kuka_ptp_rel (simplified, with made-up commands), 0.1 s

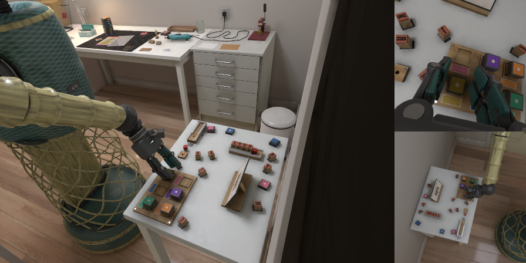R joints 119 32 39 132 46 58 118, 649 -131 818, 56 -4 -83, -6 -100 0, 44. Torso joints 586. Base. Camera 991 -582 1427, -33 70 -64, 93 35 -10

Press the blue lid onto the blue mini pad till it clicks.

PTP_REL {A1 0.31, A2 -1.33, A3 1.00, A4 -0.88, A5 1.88, A6 -0.09, A7 -0.34}
